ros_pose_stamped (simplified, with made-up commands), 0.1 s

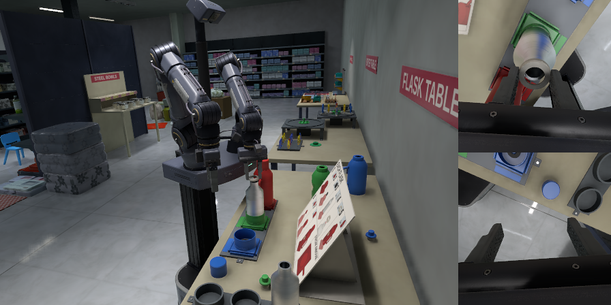R 392 -384 308, 0 0 -100, 81 -58 0, 84. L 338 -112 224, 0 1 -100, -65 -76 -1, 40. Base. Camera 1062 -987 690, -67 68 -30, 73 68 -6
right_pose: {position: {x: 0.3918, y: -0.3839, z: 0.3076}, orientation: {x: -0.889, y: -0.457, z: 0.000, w: 0.001}}
right_gripper: {position: 0.0842}
left_pose: {position: {x: 0.3384, y: -0.1118, z: 0.2240}, orientation: {x: -0.937, y: 0.348, z: 0.003, w: 0.006}}
left_gripper: {position: 0.0401}
base: {forward: 0.0000, left: 0.0000, turn_left: 0.000}

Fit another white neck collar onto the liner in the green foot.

right_pose: {position: {x: 0.3918, y: -0.3837, z: 0.3077}, orientation: {x: -0.889, y: -0.457, z: 0.001, w: 0.000}}
left_pose: {position: {x: 0.3389, y: -0.1119, z: 0.2166}, orientation: {x: -0.937, y: 0.348, z: 0.002, w: 0.006}}
left_gripper: {position: 0.0342}
